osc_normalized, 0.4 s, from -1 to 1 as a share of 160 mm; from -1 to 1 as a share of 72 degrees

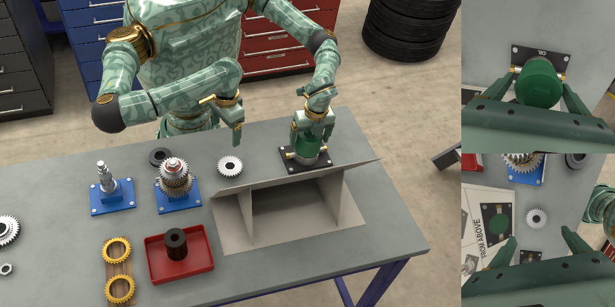R 418 -162 184, 0 0 -100, -99 12 0, 90. L 548 65 85, -1 0 -100, 52 86 0, 96. Base. Camera 1036 -706 1105, -46 42 -78, 66 75 1

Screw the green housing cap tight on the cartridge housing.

[0.000, 0.000, 0.000, 0.000, 0.000, 0.000, -0.64, 0.000, 0.001, -0.001, 0.009, -0.002, 0.661, -0.75, 0.000, 0.000, 0.000]
